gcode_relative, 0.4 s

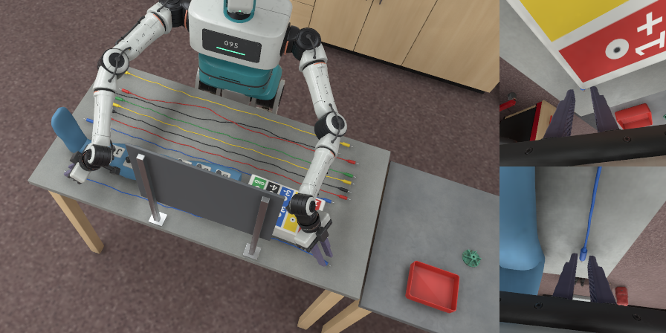R 618 -431 26, -3 -62 -79, 100 -5 0, 20. L 669 489 40, 22 50 -84, -91 41 0, 29. Base. Camera 1198 262 1449, -48 -6 -87, -26 96 8

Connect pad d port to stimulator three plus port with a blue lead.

T1 G91 G1 X0.0 Y0.2 Z-11.3
T2 G91 G1 X0.1 Y-0.1 Z-23.1 A0.0 B0.1 C-0.9 S29.2
